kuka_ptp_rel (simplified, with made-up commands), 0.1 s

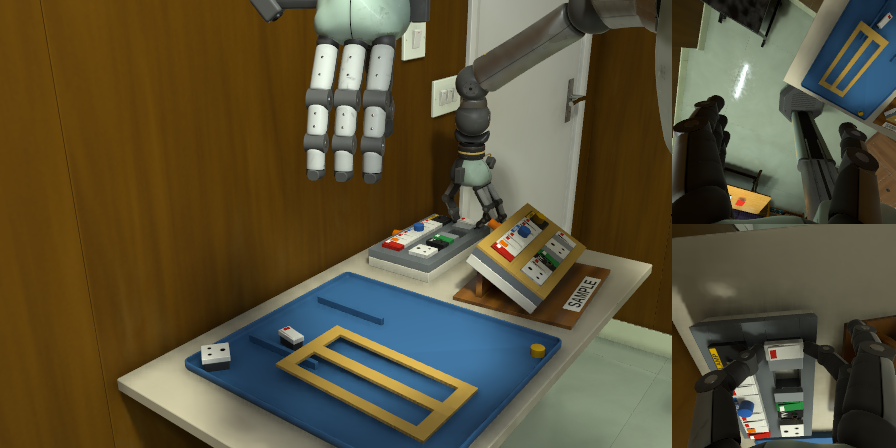R joints 82 76 -120 69 -54 11 -70, 400 -657 59, 0 0 -100, -92 39 0, 41, tips 0 -30 144, 23 78 145, 0 28 146, -23 89 140. L joints -26 136 50 124 -74 40 -110, 418 246 457, 0 0 -100, 0 -100 0, 126, tips 0 76 145, 23 -74 147, 0 -74 147, -23 -74 147. Torso joints 892. Base. Camera 279 813 598, 27 -90 -35, -96 -28 -2

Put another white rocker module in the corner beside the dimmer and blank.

R: PTP_REL {A1 0.10, A2 0.21, A3 0.04, A4 0.28, A5 -0.08, A6 -0.16, A7 0.00}
R: GRIP(41.4)
